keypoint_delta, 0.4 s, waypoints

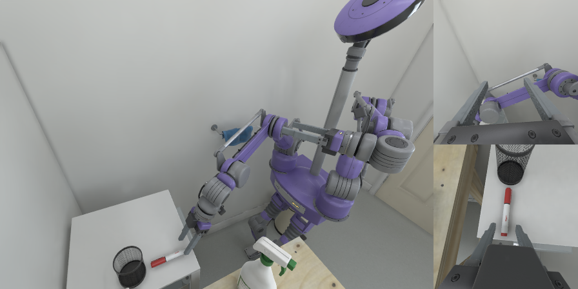R -62 683 383, -40 89 -21, -47 0 88, 44. L 248 283 532, -77 11 63, 64 16 75, 80. Camera 733, 4 56 83, 100 -7 0

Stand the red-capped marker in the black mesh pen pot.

R501532498498500501499500502
